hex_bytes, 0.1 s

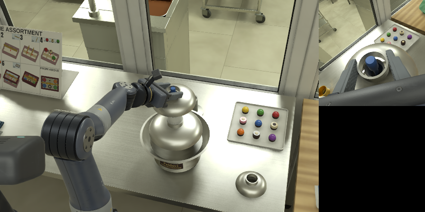R -25 944 970, 65 50 58, 67 0 -75, 51. Base. Camera 1298, -5 72 69, 100 7 0

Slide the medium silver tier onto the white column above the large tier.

7908038458008008009F5800800800
